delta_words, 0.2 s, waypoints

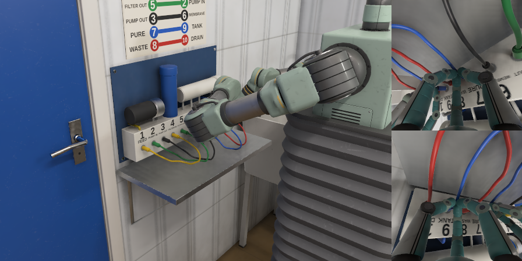R 114 539 1402, -60 78 17, -60 -30 -74, 0, tips 0 -11 147, 7 4 146, -3 4 144. L 50 541 1329, -25 82 52, -86 7 -51, 0, tips 0 11 146, 4 -5 145, -6 -4 144. Base. Camera 628, 0 39 92, 100 1 0

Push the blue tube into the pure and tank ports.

R left 9 up 1 away 9 tipaway 1 tipleft 2 open 11t500520488i479487484m516488487 L left 10 up 2 away 7 tipaway 2 tipleft 2 open 9t500481489i482514485m518510486 B500500500
